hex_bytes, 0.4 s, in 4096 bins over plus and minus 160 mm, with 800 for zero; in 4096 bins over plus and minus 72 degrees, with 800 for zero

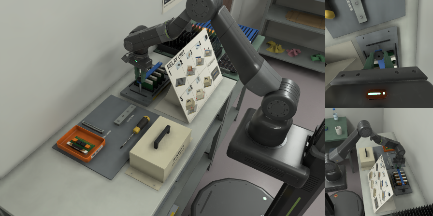R -63 828 1108, 0 100 -1, -77 0 64, 27. Base. Camera 934, 4 68 74, 100 -5 0

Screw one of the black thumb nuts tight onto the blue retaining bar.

8038048027FA80BD4BFFB800800800
